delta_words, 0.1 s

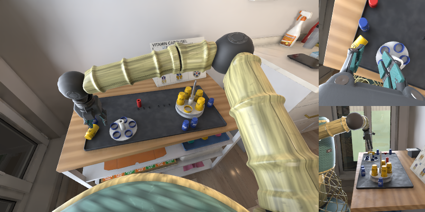R -283 460 358, -10 98 17, 96 5 29, 50. Camera 1373, 0 71 70, 100 0 0

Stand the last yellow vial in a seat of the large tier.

R left 18 down 11 near 5 tipaway 1 cw 8 tipleft 2
